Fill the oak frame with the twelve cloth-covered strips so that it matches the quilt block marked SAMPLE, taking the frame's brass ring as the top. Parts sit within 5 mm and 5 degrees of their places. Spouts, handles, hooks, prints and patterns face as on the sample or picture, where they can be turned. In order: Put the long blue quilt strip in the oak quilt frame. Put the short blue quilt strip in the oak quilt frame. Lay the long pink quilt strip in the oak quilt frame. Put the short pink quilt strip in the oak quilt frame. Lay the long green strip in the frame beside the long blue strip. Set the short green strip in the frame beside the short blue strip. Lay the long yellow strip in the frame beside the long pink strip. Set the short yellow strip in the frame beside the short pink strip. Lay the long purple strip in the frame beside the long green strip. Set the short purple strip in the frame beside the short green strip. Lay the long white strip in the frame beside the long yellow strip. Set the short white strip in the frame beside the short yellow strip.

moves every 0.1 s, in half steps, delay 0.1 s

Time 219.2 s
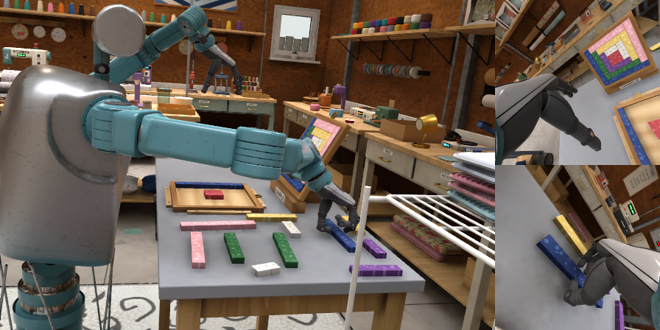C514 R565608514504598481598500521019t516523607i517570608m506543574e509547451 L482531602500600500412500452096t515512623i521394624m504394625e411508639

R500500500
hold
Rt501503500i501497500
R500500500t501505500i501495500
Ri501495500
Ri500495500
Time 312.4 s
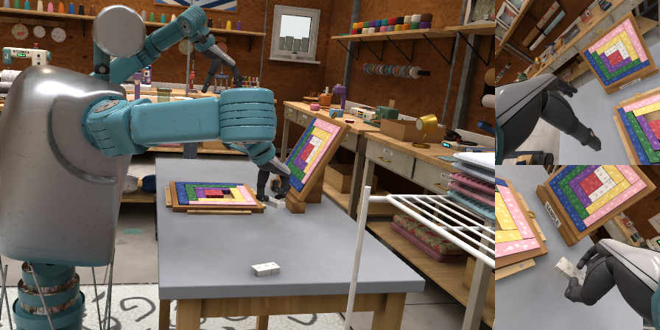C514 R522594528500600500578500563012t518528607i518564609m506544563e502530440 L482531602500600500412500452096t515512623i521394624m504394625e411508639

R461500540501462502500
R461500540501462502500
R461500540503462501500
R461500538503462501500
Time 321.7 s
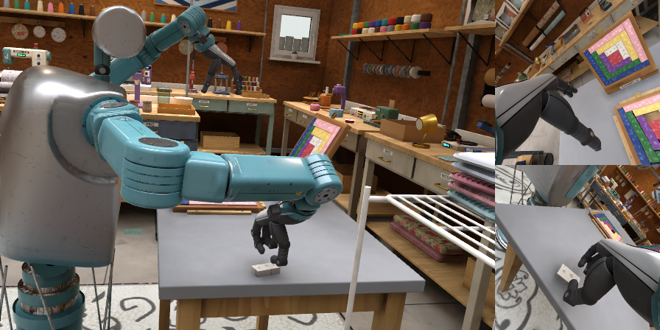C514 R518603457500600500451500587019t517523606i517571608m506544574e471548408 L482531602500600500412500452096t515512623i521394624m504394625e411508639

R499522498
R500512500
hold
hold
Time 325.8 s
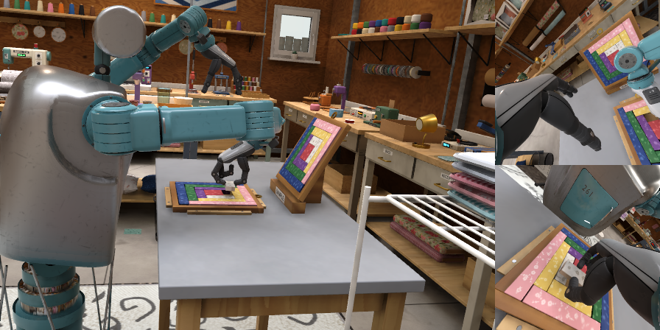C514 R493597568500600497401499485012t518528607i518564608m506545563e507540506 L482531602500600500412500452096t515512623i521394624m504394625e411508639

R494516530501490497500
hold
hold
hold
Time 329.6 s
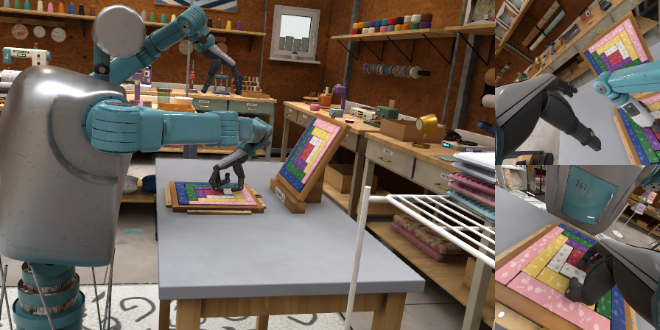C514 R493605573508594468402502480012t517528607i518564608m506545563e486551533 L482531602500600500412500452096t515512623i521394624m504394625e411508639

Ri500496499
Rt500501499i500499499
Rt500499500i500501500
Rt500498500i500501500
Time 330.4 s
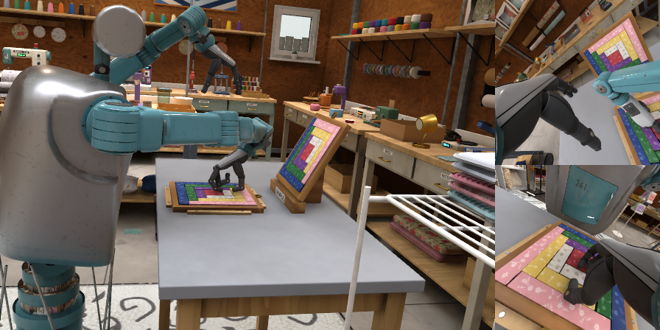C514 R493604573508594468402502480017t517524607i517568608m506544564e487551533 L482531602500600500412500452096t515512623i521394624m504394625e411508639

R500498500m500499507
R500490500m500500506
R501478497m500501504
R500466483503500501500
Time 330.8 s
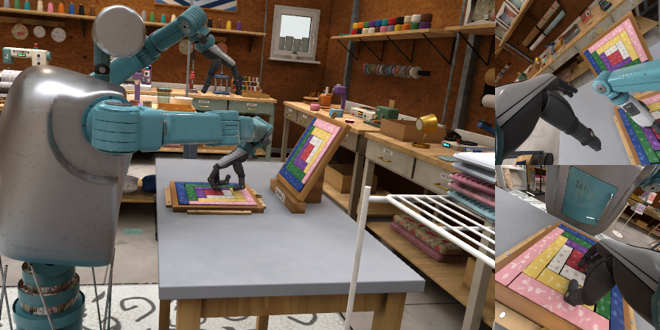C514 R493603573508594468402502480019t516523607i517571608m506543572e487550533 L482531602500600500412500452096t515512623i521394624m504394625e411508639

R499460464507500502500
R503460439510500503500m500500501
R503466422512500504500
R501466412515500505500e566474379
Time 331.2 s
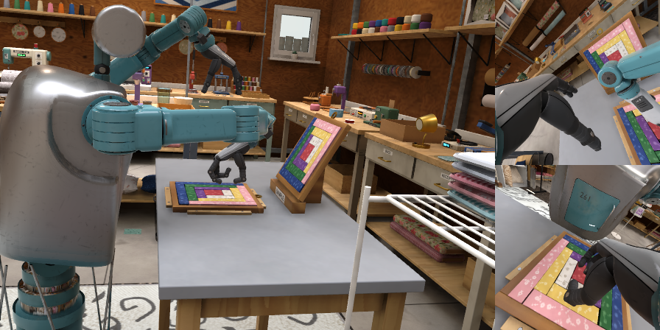C514 R493595563508596473402502480019t516523607i517571608m506544574e499544520 L482531602500600500412500452096t515512623i521394624m504394625e411508639

R502462408515500507500e552474376
R501456406515502507500e540476377
R501450406515502505500e526478381
R503454405515500505500e515484379
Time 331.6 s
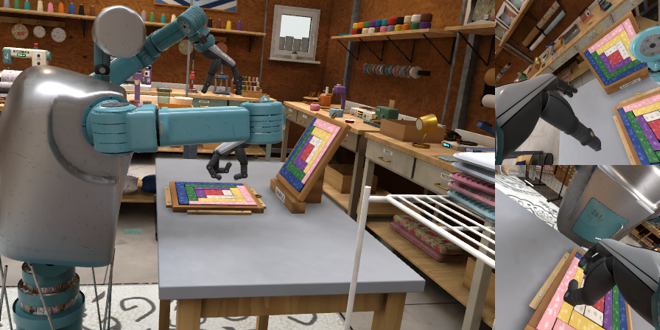C514 R493585542504599486402501481019t516523607i517571608m506544574e512537488 L482531602500600500412500452096t515512623i521394624m504394625e411508639

R503464405515500507500e506492383
R502482414515500505500
R502494425512500504500
R502500442508498504500
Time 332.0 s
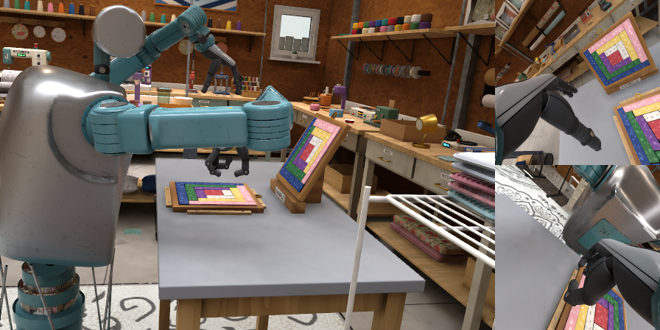C514 R493580526502600496402501481019t516523607i517571608m506544574e512537469 L482531602500600500412500452096t515512623i521394624m504394625e411508639

R501500461506498504500
R500500483
hold
hold
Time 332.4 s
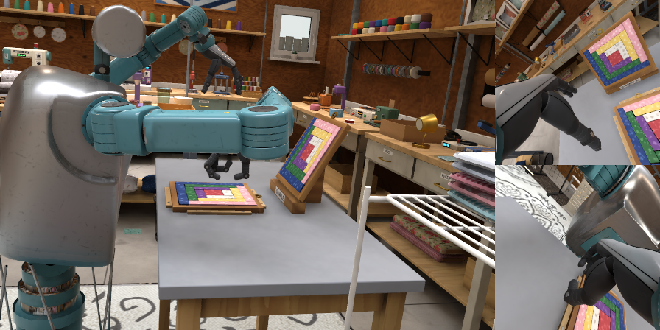C514 R493580519500600500402500480019t516523607i517571608m506544574e511538458 L482531602500600500412500452096t515512623i521394624m504394625e411508639

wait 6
R499500498
hold
hold
hold
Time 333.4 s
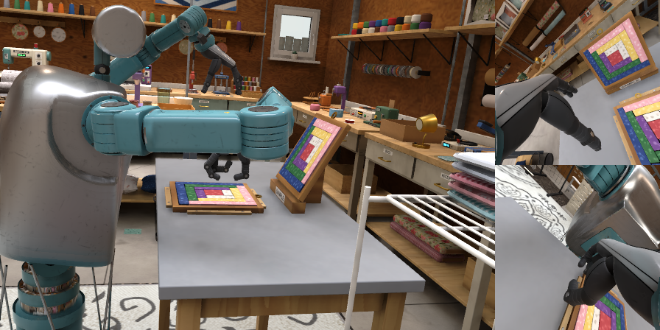C514 R493580519500600500402500480019t516523607i517571608m506544574e511538458 L482531602500600500412500452096t515512623i521394624m504394625e411508639

hold
hold
hold
hold
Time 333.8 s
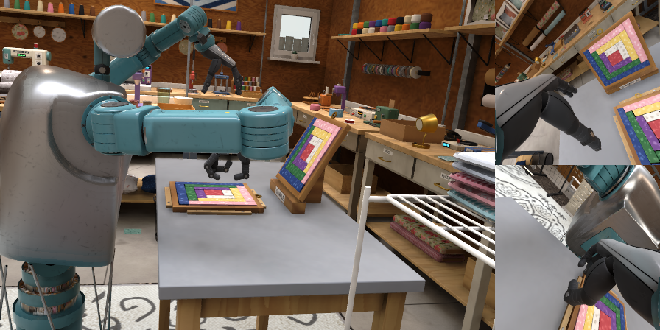C514 R493580519500600500402500480019t516523607i517571608m506544574e511538458 L482531602500600500412500452096t515512623i521394624m504394625e411508639

done
